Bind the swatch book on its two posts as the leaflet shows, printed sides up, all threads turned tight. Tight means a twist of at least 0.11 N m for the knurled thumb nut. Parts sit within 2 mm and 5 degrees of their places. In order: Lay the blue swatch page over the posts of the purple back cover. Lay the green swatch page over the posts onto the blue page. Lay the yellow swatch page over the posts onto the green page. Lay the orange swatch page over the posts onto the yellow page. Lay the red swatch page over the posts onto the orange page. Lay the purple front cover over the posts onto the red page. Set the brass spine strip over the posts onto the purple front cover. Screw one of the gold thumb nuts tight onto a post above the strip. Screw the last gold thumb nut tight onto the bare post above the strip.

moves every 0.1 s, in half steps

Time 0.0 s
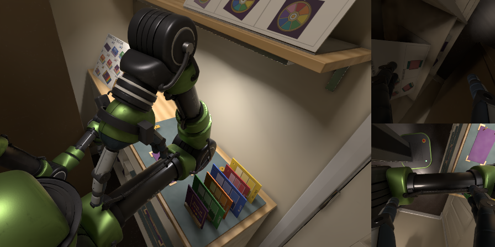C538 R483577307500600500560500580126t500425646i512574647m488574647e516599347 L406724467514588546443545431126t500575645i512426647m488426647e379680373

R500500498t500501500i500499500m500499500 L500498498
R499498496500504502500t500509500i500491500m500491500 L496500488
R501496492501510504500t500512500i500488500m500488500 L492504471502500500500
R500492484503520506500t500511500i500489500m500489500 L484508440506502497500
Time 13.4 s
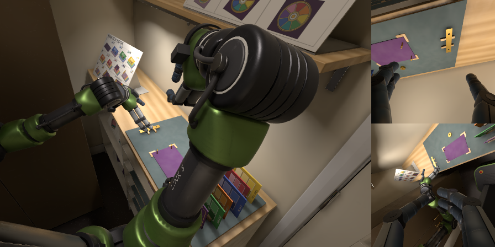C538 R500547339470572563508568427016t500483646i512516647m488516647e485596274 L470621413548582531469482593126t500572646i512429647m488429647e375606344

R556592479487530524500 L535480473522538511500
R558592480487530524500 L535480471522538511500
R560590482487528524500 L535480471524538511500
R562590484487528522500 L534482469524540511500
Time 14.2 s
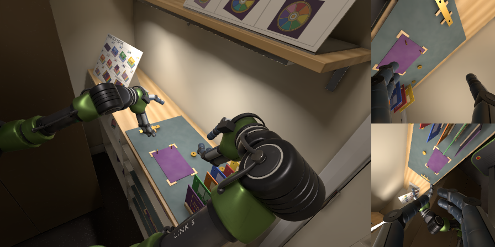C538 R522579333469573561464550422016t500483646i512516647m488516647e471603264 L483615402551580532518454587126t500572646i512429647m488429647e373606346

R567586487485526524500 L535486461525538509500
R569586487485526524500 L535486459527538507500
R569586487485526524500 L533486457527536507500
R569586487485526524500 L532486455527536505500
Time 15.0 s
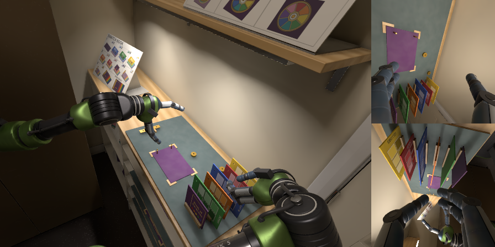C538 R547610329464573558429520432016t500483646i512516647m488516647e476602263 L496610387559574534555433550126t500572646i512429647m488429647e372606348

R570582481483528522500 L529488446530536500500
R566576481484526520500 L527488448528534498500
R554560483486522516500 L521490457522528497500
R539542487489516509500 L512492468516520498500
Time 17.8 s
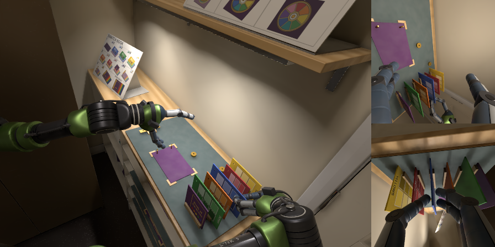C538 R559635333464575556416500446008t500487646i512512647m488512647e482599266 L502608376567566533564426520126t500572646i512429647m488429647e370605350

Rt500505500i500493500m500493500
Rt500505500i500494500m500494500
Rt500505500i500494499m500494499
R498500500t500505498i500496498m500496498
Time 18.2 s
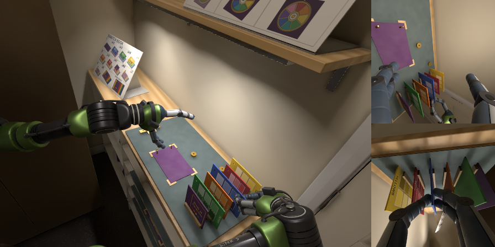C538 R559635333464575556416500446000t500490646i512507648m488507648e482599266 L502608376567566533564426520126t500572646i512429647m488429647e370605350

Rt500513493i500490495m500490495
Rt500521487i500484491m500484491
Rt500522487i500482491m500482491
Ri500482491m500481491
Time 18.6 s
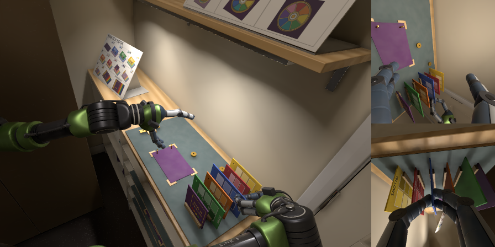C538 R559635333464575556416500446000t500492645i512507647m488507647e482599266 L502608376567566533564426520126t500572646i512429647m488429647e370605350

hold
Rm500482491
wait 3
R498494500
R498474500
R498450500
R498418500
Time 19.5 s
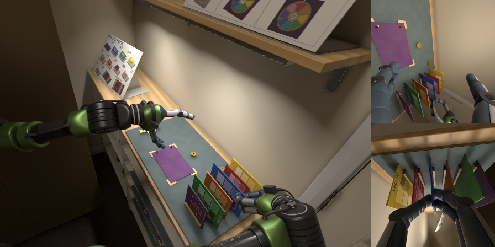C538 R559633333464575556416500446000t500492645i512506647m488507647e482599266 L502608376567566533564426520126t500572646i512429647m488429647e370605350

R498394500
R498380500
R496380501500500502500
R489400509497500508500
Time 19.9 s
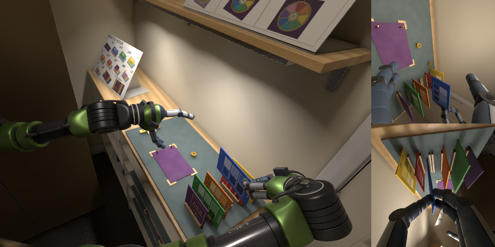C538 R559615333465575556416500447000t500493644i512507647m488507647e485597268 L502608376567566533564425520126t500572646i512429647m488429647e370605350

R478428519494500515500
R463464537491502525500
R450492551488504534500
R443508560487504540500
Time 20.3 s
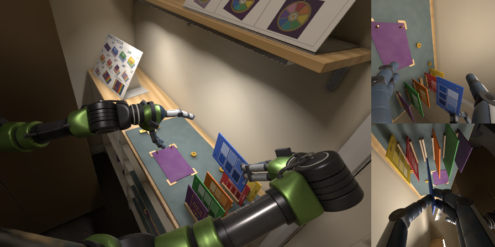C538 R554604339456572553416487448000t500493644i512507647m488507647e489595271 L502608376567566533564426520126t500572646i512429647m488429647e370605350

R442514562485504542500
R440516562485502542500
R441516560483504543500
R441514560485504542500
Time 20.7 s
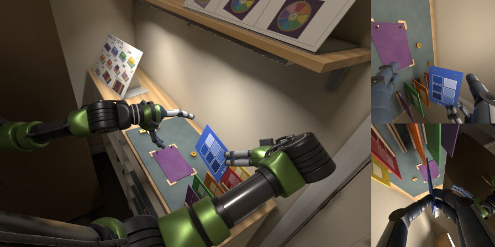C538 R543607349439563548421461452000t500493644i512507647m488507647e490592278 L502608377567566533564426520126t500572646i512429647m488429647e370605350

R441514560485504542500
R439514560485504540500
R441514558485504538500
R452512549488504532500
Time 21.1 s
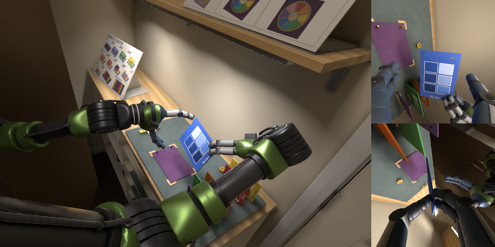C538 R532609360426551544433438459000t500493644i512507647m488507647e491590284 L502608377567566533564426520126t500572646i512429647m488429647e370605350

R466508535491502525500
R480504519
Rt500520489i500481490m500481490
hold
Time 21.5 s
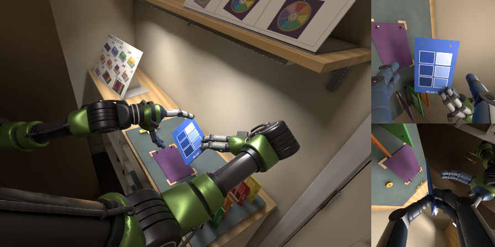C538 R528611365421544543440429462000t500493644i512507647m488507647e491589286 L502608377567566533564426520126t500572646i512429647m488429647e370605350

hold
hold
hold
L504504503500502498500
L513512506
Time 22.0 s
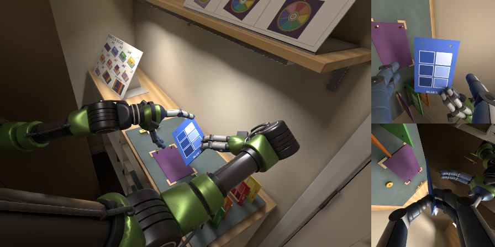C538 R528611365421544543440429462000t500493644i512507647m488507647e491589286 L503608377567566533563425520126t500572646i512429647m488429647e370605350

L528524514499504496500
L539534519497504494500
L545540522497506492500
L543538521497504492500
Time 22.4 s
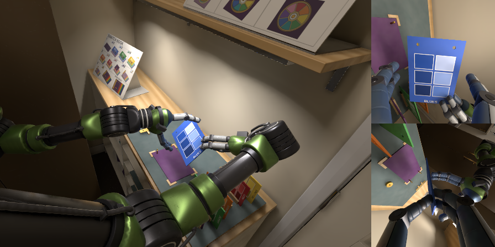C538 R528611365421544543440429462000t500493644i512507647m488507647e491589286 L510614380570564530561424520126t500572646i512429647m488429647e374606349

L530528516499504494500
L517514510499502496500
hold
R496498499 L500500500
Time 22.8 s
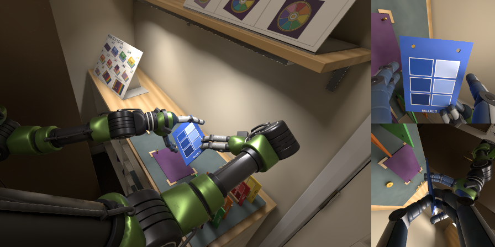C538 R528611365421544543440429462000t500493644i512507647m488507647e491589286 L513617382572563529560422519126t500572646i512429647m488429647e378607349

hold
Lt500492500i500508500m500508500
Lt500488500i500512500m500512500
Lt500489500i500511500m500511500
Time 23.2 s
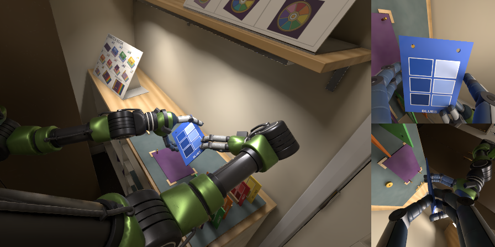C538 R528611365421544543440429462000t500493644i512507647m488507647e491589286 L513617382572563529560422519109t500563646i512438647m488438647e378607349

Lt500489500i500511500m500511500
Lt500499500i500501500m500501500
Lt500493501i500504501m500504501
Lt500487503i500508502m500508502
Lt500485502i500511502m500511502
Lt500484501i500513501m500513501
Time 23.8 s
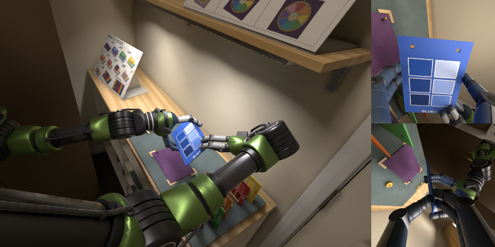C538 R528611365421544543440429462000t500493644i512507647m488507647e491589286 L513617382572563529560422519105t500561646i512439647m488439647e378607349

Lt500485501
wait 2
Rt500515493i500485493m500485493
Rt500505498i500495498m500495498
Rt500499500i500501500m500501500
Rt500498500i500502500m500502500
Rt500497500i500503500m500503500
Rt500496500i500504500m500504500
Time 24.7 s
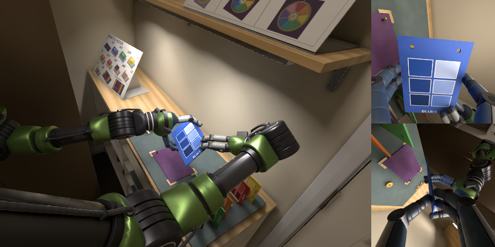C538 R528611365421544543440429462002t500490645i512509647m488509647e491589286 L513617382572563529560422519103t500561645i512440646m488440646e378607349

Rt500492500i500507499m500508499
Rt500494500m500506499
Ri500504500
hold
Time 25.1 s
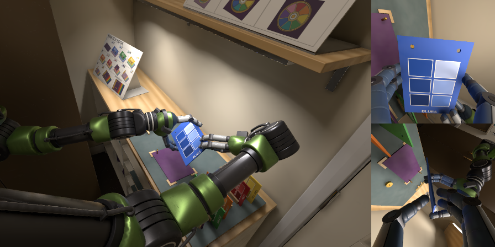C538 R528611365421544543440429462016t500483645i512516647m488516646e491589286 L513617382572563529560422519103t500561645i512440646m488440646e378607349

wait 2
R501498496
R518488486
R537480471501500496500
R548480447504500487500 L498502498498498502500
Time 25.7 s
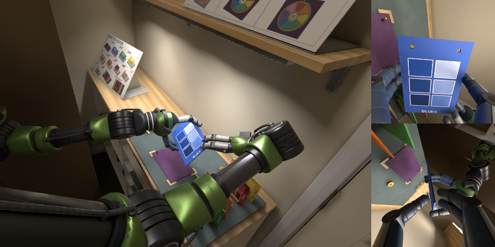C538 R531609363421544543440430462016t500483645i512516647m488516646e493588286 L513617382572563529560422519103t500561645i512440646m488440646e378607349

R543490430509498477500 L496508501495498509500
R531504415512498466500 L490516501490494519500
R521514413515496460500 L486524504484492530500
R513520412515496458500 L484532502481490537500
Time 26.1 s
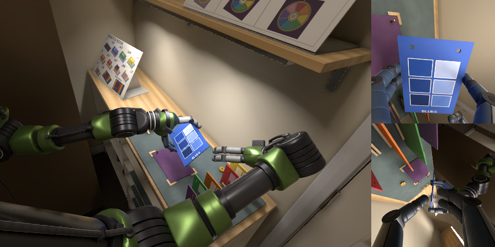C538 R538609350430555545429444457016t500483645i512516647m488516646e491592279 L512620383565571528566429525103t500561645i512440646m488440646e380607349

R511522412517496457500 L482536504479490539500
R511524412517496457500 L482536504479490539500
R511526412517496457500 L483536506479490541500
R511528412514496456500 L485536506479490541500
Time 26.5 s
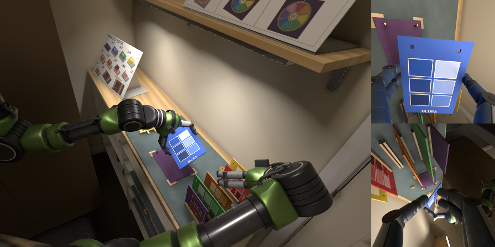C538 R541614334444566550419469451016t500483645i512516647m488516646e481599269 L509627384545587521579451537103t500561645i512440646m488440646e387608350

R511532414515496458500 L485536508479488541500
R510554420515496460500 L483536508479488541500
R507572430514496466500 L483540508479488539500
R504564453509498477500 L485550508479490539500
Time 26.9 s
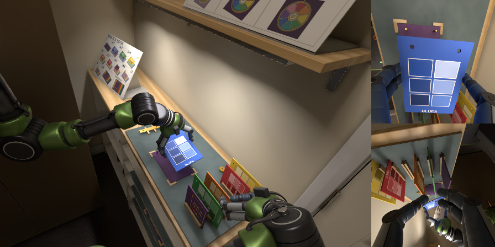C538 R543623320461573555415494447016t500483645i512516647m488516646e470604261 L506634385521597511585477548103t500561645i512440646m488440646e398607352

R501538476 L485562508481490537500
R499514492 L489564508484492530500
R498504498500500498500 L491558505490494519500
L494536503495498509500
